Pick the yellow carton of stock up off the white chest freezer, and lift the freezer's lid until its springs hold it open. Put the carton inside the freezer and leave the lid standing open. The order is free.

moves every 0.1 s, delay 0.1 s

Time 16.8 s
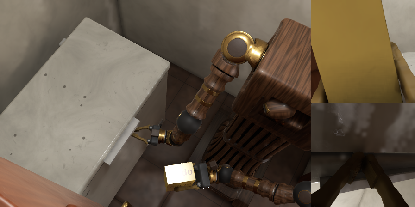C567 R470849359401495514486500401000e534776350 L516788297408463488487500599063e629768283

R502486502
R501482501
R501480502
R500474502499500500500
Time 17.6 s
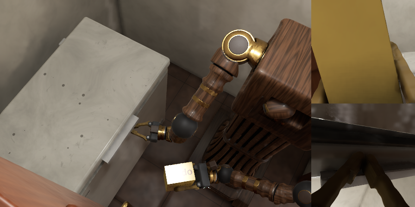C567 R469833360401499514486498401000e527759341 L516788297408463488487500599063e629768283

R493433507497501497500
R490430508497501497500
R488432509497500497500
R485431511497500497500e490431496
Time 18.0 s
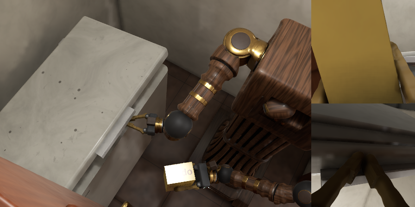C567 R466812362401505515485496401000e520736337 L516788297408462488487500599063e629768283

R483433512497500497500
R481433514497500497500
R479433515497500497500
R476434517497500497500
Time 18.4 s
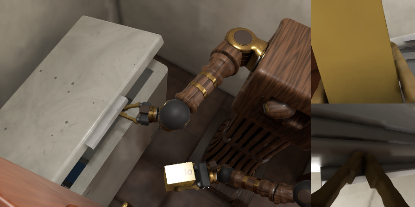C567 R459791366402510514485494401000e517713339 L516788297408462488487500599063e629768283

R474435518497500497500
R472437520497500497500
R470438521497500497500
R468440523497500497500
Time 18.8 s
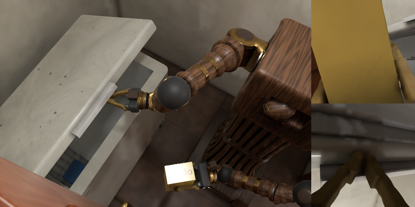C567 R450771372402516514485491402000e517690348 L516788297408462488487500599063e629768283

R466441525497500497500
R465443527497500497500 L502496502
R463444528498500497500
R462446530498500497500
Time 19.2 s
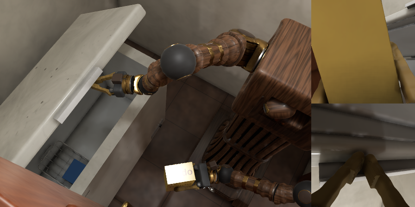C567 R438754380403522513484488402000e520672362 L516788297408463488487500599063e629768283

R460447531498500497500
R459449532497500497500
R457451533497501497500
R456454534497501498500
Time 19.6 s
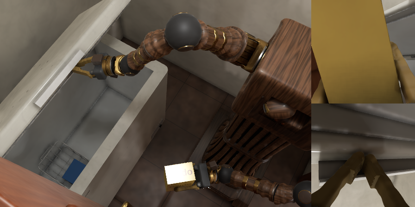C567 R423739389405528512483486402000e522662377 L516788297408463488487500599063e629768283

R455456535497501498500
R454458536497500498500
R452460537497500497500
R452464537497500497500
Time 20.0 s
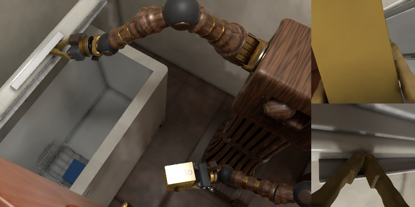C567 R407727399406533512482484403000e520661390 L517788297408463488487500599063e629768283

R454467536498500497500
R458472534498500498500
R461475532498500499500
R466479529498500499500
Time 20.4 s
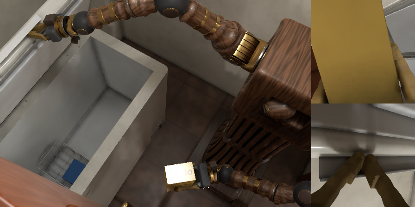C567 R391719409408538510482482403000e514666402 L516788297408463488487500599063e629768283

R471482526498501499500
R477485522
R483487518499501500500
R489489515499500500500
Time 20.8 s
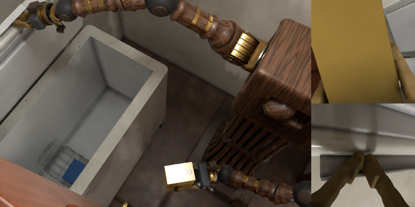C567 R381715416409540510481481404000e508674407 L516788297408463488487500599063e629768283

R493490512
hold
hold
hold
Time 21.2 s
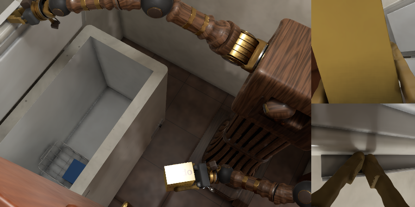C567 R378714418409541510481480404000e505678409 L516788297408463488487500599063e629768283

hold
R511495497
R519497490500500500500
R531500479500499498500
R541503470501498496510
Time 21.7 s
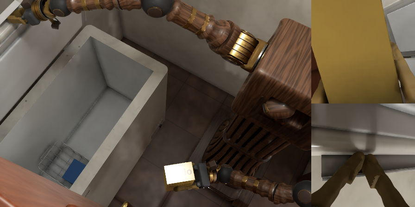C567 R381715416409541510481480404000e509673407 L516788297408463488487500599063e629768283

R546509464501497492507
R547514461501497489509
R549515458501496487500
R551515455501495486508
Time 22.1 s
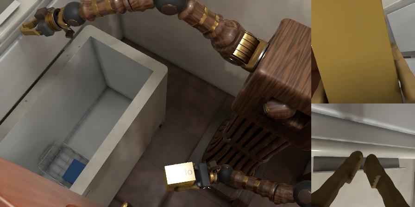C567 R395718404413548507482483403009e518662398 L516788297408463488487500599063e629768283

R551516454501494485500
R549517454502494484506
R549518454502494484500 L498497505500500498500e496500503
R549518453502495483507 L494497507500500495500e495499503
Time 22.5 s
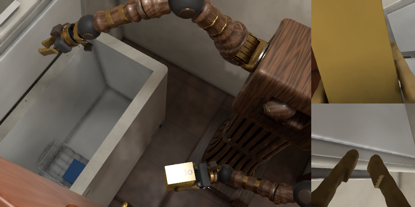C567 R412723388421562503486487402019e527655390 L516788297408463488487500599063e629768283

R550518452502495483500 L491497509501500493500
R550517453502494483508 L488497511501500492500
R550518454501494484500 L487497513501500491500
R551517455501494485509 L487497514501500491500
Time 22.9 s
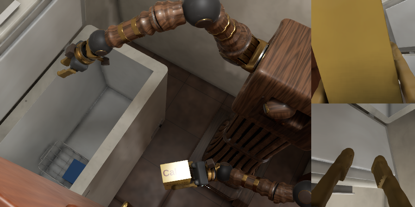C567 R428729372434575501490492401035e535652381 L513788299405470487486500599063e628768284

R551517455501495485500 L487496514501500490500
R552516456502495485510 L488497514501500490500
R552516456502495486500 L487497513501500490500
R553516457502495487511 L487497514501501491500
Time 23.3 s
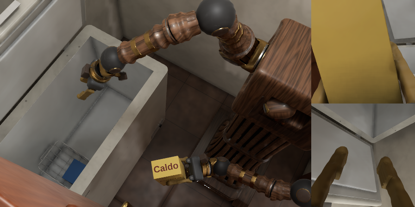C567 R445735357447585499495495400054e543651373 L508789303403482486486500599063e625766285

R553516457501495487500 L488496513501501492500
R553515458501495487510 L490497512501501492500
R554515458501495488500 L492497511501500493500
R554515459501495488510 L494497509501500494500
